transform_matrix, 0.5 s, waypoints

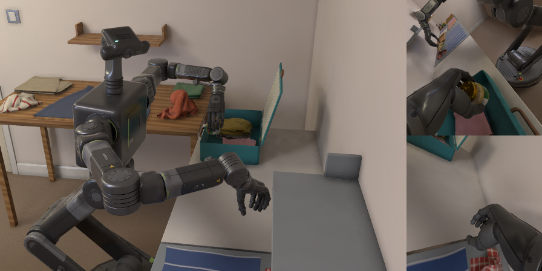R 533 -211 152, 0 1 -100, 51 86 1, 28, tips 15 25 124, 21 68 125, 4 69 125, -13 69 122, -27 71 109. L 295 399 138, 0 0 -100, -7 100 0, 51, tips 16 -16 124, 21 -81 125, 4 -82 125, -12 -73 121, -28 -76 109. Base. Camera 644 -1337 951, -20 88 -44, 98 22 0
right matrix: -0.857 0.515 -0.001 0.533 0.515 0.857 0.010 -0.211 0.006 0.008 -1.000 0.152; gripper: 0.028; thumb: 0.015 0.025 0.124; index: 0.021 0.068 0.125; middle: 0.004 0.069 0.125; ring: -0.013 0.069 0.122; little: -0.027 0.071 0.109
left matrix: -0.998 -0.067 0.001 0.295 -0.067 0.998 0.005 0.399 -0.001 0.005 -1.000 0.138; gripper: 0.051; thumb: 0.016 -0.016 0.124; index: 0.021 -0.081 0.125; middle: 0.004 -0.082 0.125; ring: -0.012 -0.073 0.121; little: -0.028 -0.076 0.109
base: 0.000 0.000 0.000

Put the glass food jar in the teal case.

right matrix: -0.857 0.515 -0.001 0.533 0.515 0.857 0.012 -0.212 0.007 0.009 -1.000 0.152; gripper: 0.029; thumb: 0.015 0.024 0.124; index: 0.021 0.069 0.125; ring: -0.013 0.068 0.122; little: -0.028 0.070 0.109
left matrix: -0.998 -0.067 0.000 0.296 -0.067 0.998 0.006 0.400 -0.001 0.006 -1.000 0.092; gripper: 0.036; thumb: 0.017 -0.051 0.114; index: 0.020 -0.060 0.121; middle: 0.005 -0.069 0.122; ring: -0.013 -0.071 0.121
